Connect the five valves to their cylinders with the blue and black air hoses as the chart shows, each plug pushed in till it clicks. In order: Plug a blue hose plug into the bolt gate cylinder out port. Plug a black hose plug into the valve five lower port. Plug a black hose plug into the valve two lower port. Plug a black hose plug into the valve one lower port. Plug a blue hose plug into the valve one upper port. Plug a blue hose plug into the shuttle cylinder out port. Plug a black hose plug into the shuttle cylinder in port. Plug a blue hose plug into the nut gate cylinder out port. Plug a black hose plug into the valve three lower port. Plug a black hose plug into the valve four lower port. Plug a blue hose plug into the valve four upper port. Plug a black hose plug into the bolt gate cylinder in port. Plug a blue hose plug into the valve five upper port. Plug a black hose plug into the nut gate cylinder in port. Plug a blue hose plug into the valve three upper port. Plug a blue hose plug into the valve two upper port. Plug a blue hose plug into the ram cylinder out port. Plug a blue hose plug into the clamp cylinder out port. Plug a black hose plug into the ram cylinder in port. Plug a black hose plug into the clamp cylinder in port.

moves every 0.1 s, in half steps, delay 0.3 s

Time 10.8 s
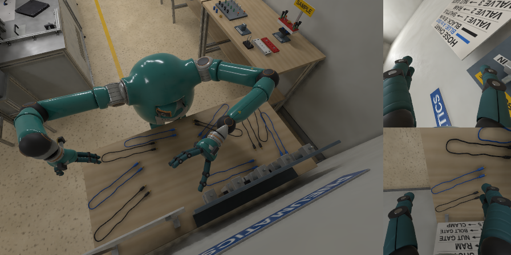C562 R394678295500600501592500540126t500425646i512574647m488574647e348652343 L511646278445511417561573469126t500575645i512426647m488426647e593638382

L623612556559438516500t500505498
L617602584559440512500
L609598603559442510500t500499500
L607596613560444508500
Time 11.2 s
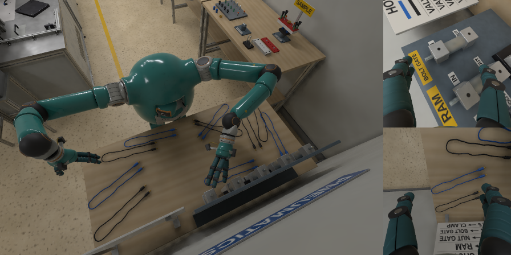C562 R394678295500600501592500540126t500425646i512574647m488574647e348652343 L540670280484544412546583533126t500575646i512426647m488426647e598638389

L612604626562444508500m500529518
L612610634563446512500i500510504m500548530
L577560613551458511500i500503501m500523511
L553530612546464509500m500504501
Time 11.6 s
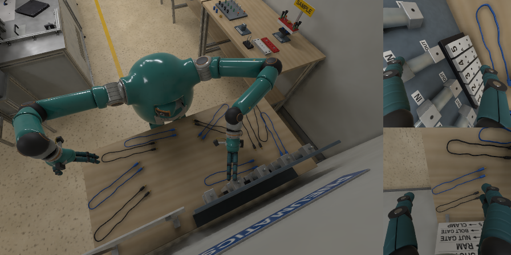C562 R392678296500600501592499540126t500425646i512574647m488574647e347652344 L563688304514577437516561578126t500575645i512421644m488394625e602638402

L539522605542470509500m500496498
L536520593536474508500e504496534
L529516578529480510500m500497499e502496530
L518508565526484508500
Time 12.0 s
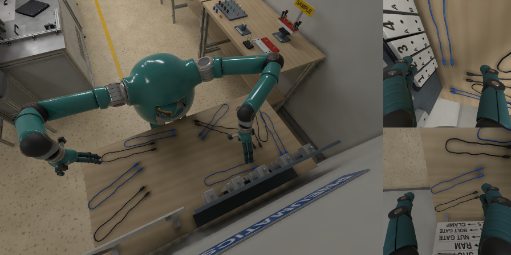C562 R394678295500600501592500540126t500425646i512574647m488574647e348652343 L580704331520595476485527595126t500575645i512427647m488430648e605639411

L509504553520488505500m500499500
L506504536514492505500
L505504522510496505500
L503502508504498502500
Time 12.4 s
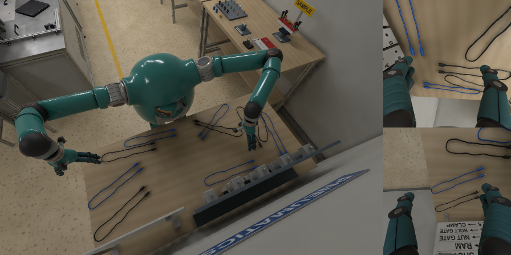C562 R394678295500600501592500540126t500425646i512574647m488574647e348652343 L585707348515599499470506595126t500575645i512427647m488426646e605639418

hold
hold
L507508478t500493500i500506500m500506500
L519520455t500487500i500512500m500512500
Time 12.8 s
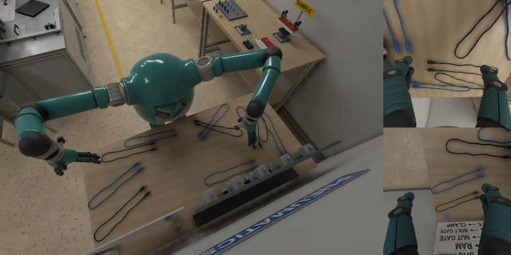C562 R394678295500600501592500540126t500425646i512574647m488574647e348652343 L585708353513599505467500595126t500575645i512427647m488426646e606639419

L530530434t500488500i500512500m500512500
L535536420t500491500i500511500m500511500
L538540414500500498500t500494500i500511500m500511500e487514423
L536542416t500495500i500511500m500511500
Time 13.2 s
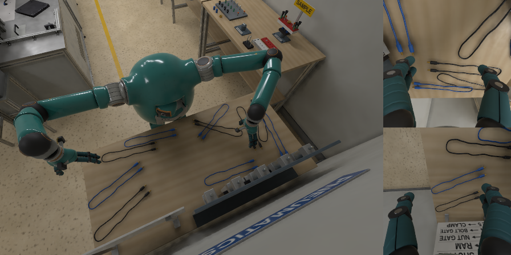C562 R394678296500600501592500540126t500425646i512574647m488574647e348652343 L588711346513599505467500595112t500565645i512436647m488435647e605641412

L531542432t500495500i500511500m500511500
L523544449t500493500i500511496m500512497
L514542471t500492500i500512492m500512493
L505536486t500491500i500513485m500513486
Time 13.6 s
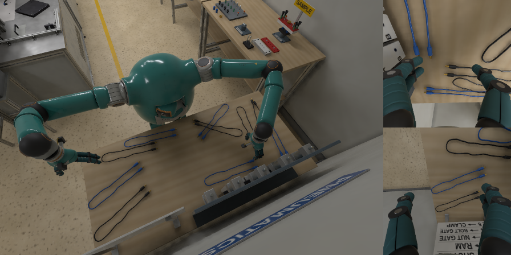C562 R394678295500600501592500540126t500425646i512574647m488574647e348652343 L595718331513599505467499594093t500558646i512448647m488447647e603643399

L502522496t500491497i500512488m500511487
L500508500t500491493i500510492m500510491
Lt500491490i500510498m500510497
Lt500488487i500506499m500506499
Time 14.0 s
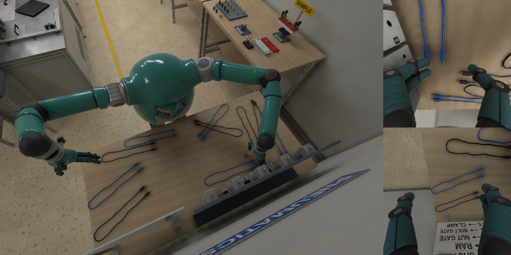C562 R394678295500600501592500540126t500425646i512574647m488574647e348652343 L598727323513599505467499594064t500547646i512466635m488466636e602649392

Lt500490491i500505500m500505500
Lt500492495i500503500m500504500
Lt500494498m500503500
Lt500495500
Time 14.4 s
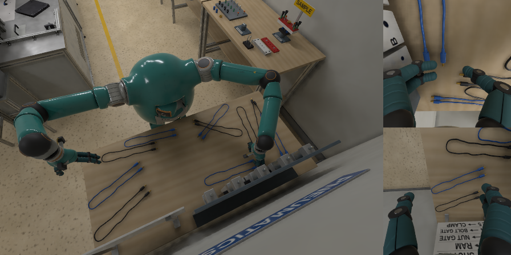C562 R394678295500600501592500540126t500425646i512574647m488574647e348652343 L598728323513599505467500594042t500535635i512476631m488475631e602649392

Lt500495500
Lt500495499i500502499m500501499
Lt500498500i500501500m500500499
L498504498t500499499i500502499m500502499
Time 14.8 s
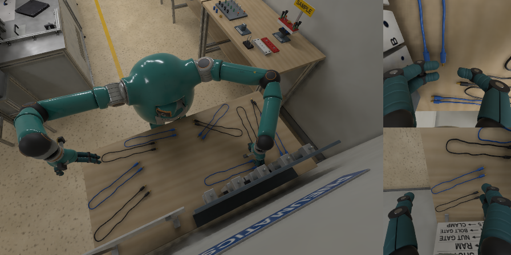C562 R394678295500600501592500540126t500425646i512574647m488574647e348652343 L598728323513599505467500594030t500526630i512479631m488479631e602649392

L496508496t500500501i500499500m500500501
L496510494500498500500t500500501i500499500
L496510494t500500501
L496510496t500500499
